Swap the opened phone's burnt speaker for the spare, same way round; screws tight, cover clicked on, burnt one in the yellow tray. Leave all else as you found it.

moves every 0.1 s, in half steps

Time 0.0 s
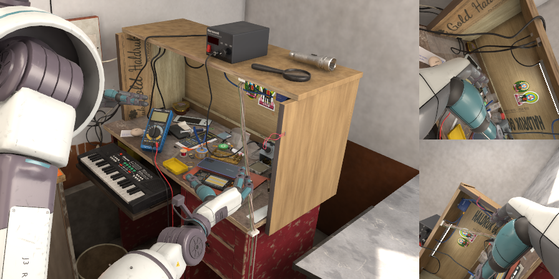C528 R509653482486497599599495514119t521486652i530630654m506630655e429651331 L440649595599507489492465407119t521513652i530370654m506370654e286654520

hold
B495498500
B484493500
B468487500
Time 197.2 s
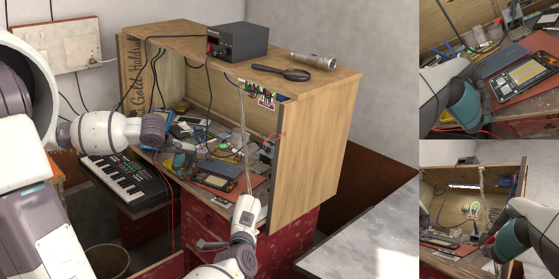C528 R530690498508550586536418545000t522543653i524570655m509556579e466663343 L484707563510599493444500417000t524450633i528434635m509445584e347657544

Lt500503500i500497500m500500502
Lt500505500i499495500m500501504
Li499495500m500500506
Lm500500506
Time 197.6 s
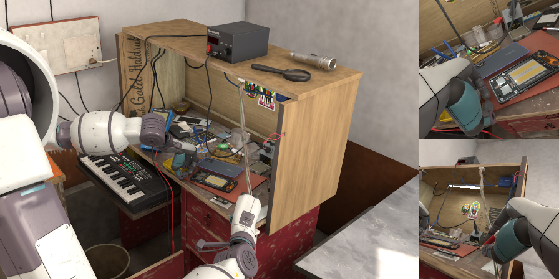C528 R530690498508550586536418545000t521544653i524571655m509556579e466663343 L484707563510599493444500417000t524455633i527428635m509446589e347657544

Lm500500503
hold
Lm500500501
hold
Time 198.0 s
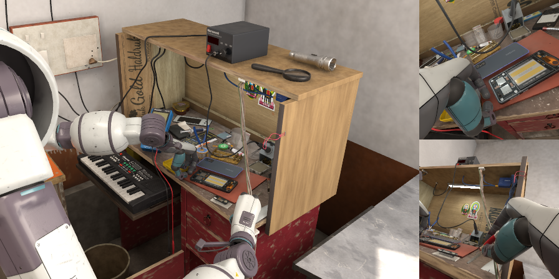C528 R530690498508550586536418545000t521544653i524571655m509556579e466663343 L484707563510599493444500417000t524456633i527427636m509446592e347657544

hold
hold
hold
hold
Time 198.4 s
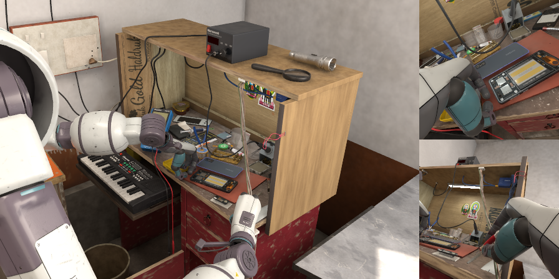C528 R530690498508550586536418545000t521544653i524571655m509556579e466663343 L484707563510599493444500417000t524456633i527427636m509446592e347657544

L500498500
L500494500
L500492500
L498492501
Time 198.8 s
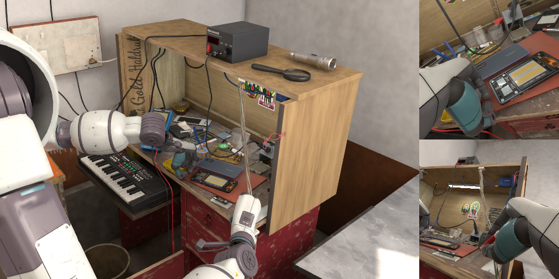C528 R530690498508550586536418545000t521544653i524571655m509556579e466663343 L484707563510599493444500417000t524456633i527427636m509446592e347657545

L494492502
L488490503
L481492503
L479492504
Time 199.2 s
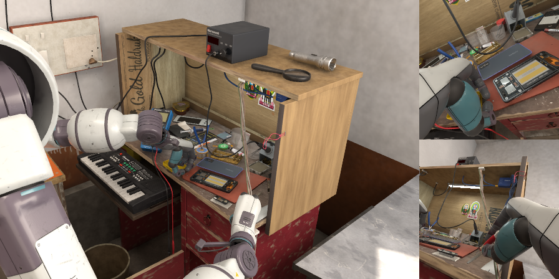C528 R530690498508550586536418545000t521544653i524571655m509556579e466663343 L482705563510599493444500417000t524456633i527427636m509446592e345657545

hold
L496496501
L500500500
hold
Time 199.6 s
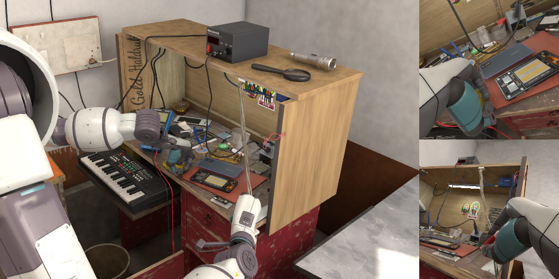C528 R530690498508550586536418545000t521544653i524571655m509556579e466663343 L480704564510599493444500417000t524456633i527427636m509446592e343656546

hold
hold
L525498484503508501500
L551498469503516501500
L567496459500518500500m500500501
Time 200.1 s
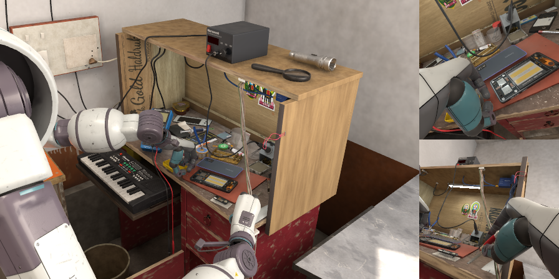C528 R530690498508550586536418545000t521544653i524571655m509556579e466663343 L485704561510599493439500421000t524456633i527427636m509446592e348657545

L565496460500518500500e555498500
L565496460500518500500
L563496461500518500500
L563496461499518498500
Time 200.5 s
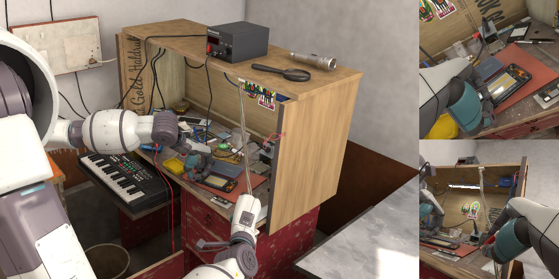C528 R530690498508550586536418545000t521544653i524571655m509556579e466663343 L496703554508599492431500428000t524456633i527427636m509446593e359657545

L564494463499520498500
L564496466500520500500
L562498474500520500500e553488501
L553500490500522500500t500499500i500501500e544480512
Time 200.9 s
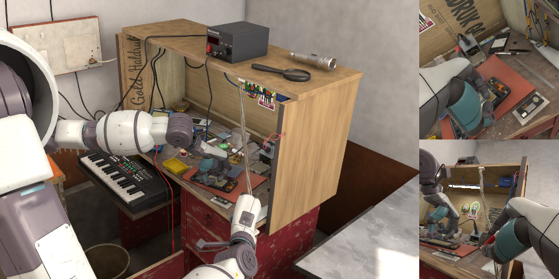C528 R530690498508550586536418545000t521544653i524571655m509556579e466663343 L511703546506599491420500440000t524456633i527427636m509446593e371655544

L544500509499528498500
L537502528499532498500
L535504539499536498500
L532504546499536498500
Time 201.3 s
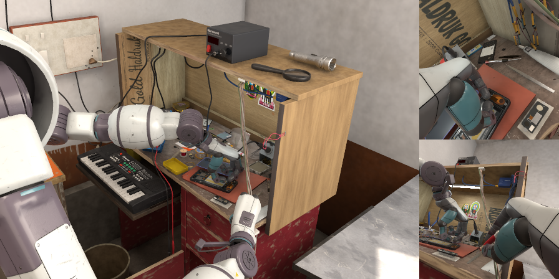C528 R530690498508550586536418545000t521544653i524571655m509556579e466663343 L518703548504599490411499455000t524455633i527428636m509446593e378649549

L529502545499532498500
L518500531499520498500
hold
hold
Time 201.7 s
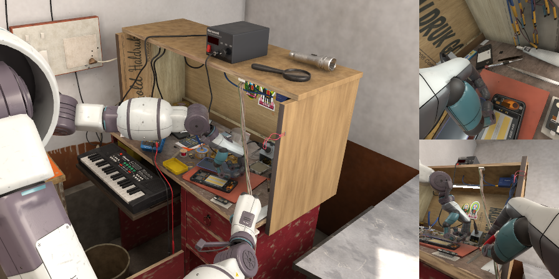C528 R530690498508550586536418545000t521544653i524571655m509556579e466663343 L523704555503599489404500473000t524455633i527428636m509446593e382644552

hold
L500500500
hold
hold
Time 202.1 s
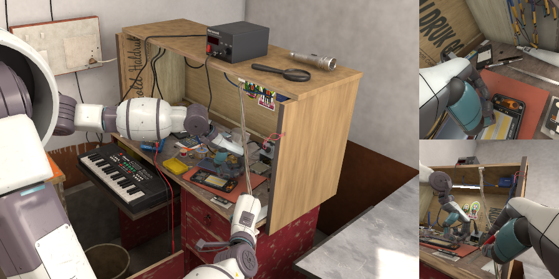C528 R530690498508550586536418545000t521544653i524571655m509556579e466663343 L523704555503599488404500473000t524455633i527428636m509446593e382644552

L500502500
hold
hold
hold
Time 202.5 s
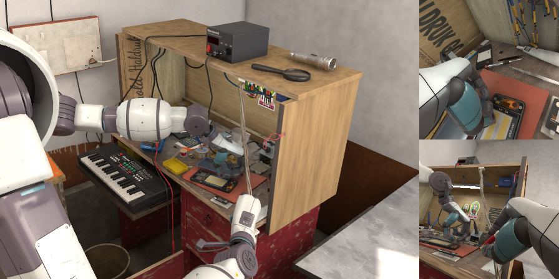C528 R530690498508550586536418545000t521544653i524571655m509556579e466663343 L523704555503599488404500473000t524455633i527428636m509446593e382644552

hold
hold
L506502494
L511504488500502500500
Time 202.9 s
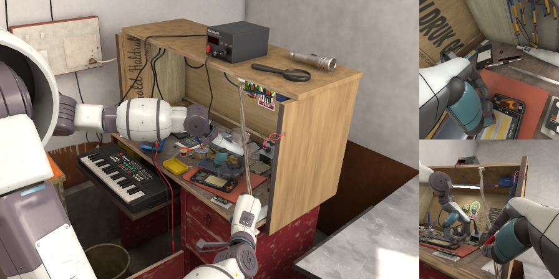C528 R530690498508550586536418545000t521544653i524571655m509556579e466663343 L524704555503599488404500473000t524455633i527428636m509446593e382644552

L512504482
L510504486
L506504491
hold
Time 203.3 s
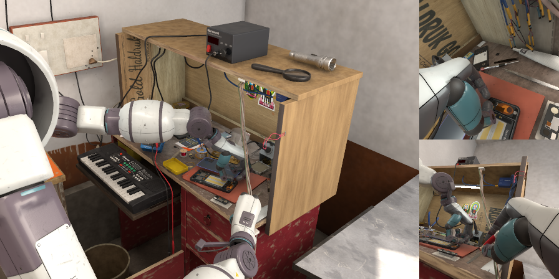C528 R530690498508550586536418545000t521544653i524571655m509556579e466663343 L526705552503599489404500474000t524455633i527428636m509446593e385645550

hold
hold
hold
hold
